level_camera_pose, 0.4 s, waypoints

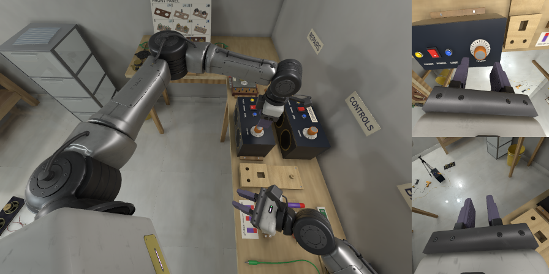R 99 465 64, -81 42 42, 46 0 89, 26. L 214 434 335, 0 100 0, -28 0 -96, 44. Base. Camera 653, 0 86 51, 100 0 0
R525616266419542542546500589026 L553609334500600500472500404044 B500500500

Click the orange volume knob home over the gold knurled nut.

L553603334500600500472500404044
